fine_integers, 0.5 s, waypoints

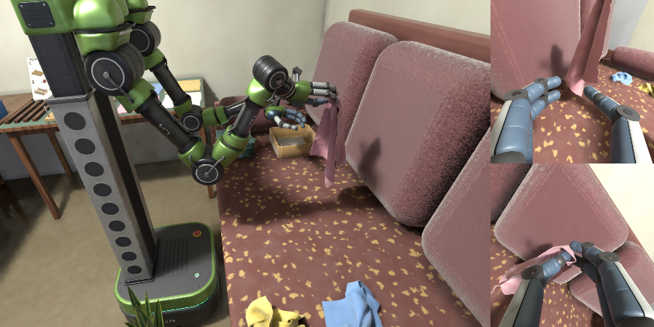R 685 -227 1120, 97 3 -23, 20 -61 77, 0, tips 0 -6 146, 12 5 148, -12 2 147. L 638 -52 951, 61 -76 -20, -78 -63 1, 34, tips 0 26 146, 12 -25 147, -12 -25 146. Base. Camera 322 -1043 1454, 9 83 -55, 99 -14 -5
68547,-22716,111959,18942,9539,15185,0,0,-599,14552,1152,485,14757,-1151,174,14683,63834,-5218,95088,18855,-8889,15258,3439,0,2616,14562,1151,-2536,14672,-1152,-2530,14649,0,0,0

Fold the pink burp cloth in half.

68248,-22066,112044,18443,10369,14261,0,0,2130,12833,1152,-1890,13470,-1152,-1991,13446,63294,-4988,91362,16928,-9678,15208,3470,0,2656,14579,1152,-2541,14678,-1151,-2614,14652,7,1,1
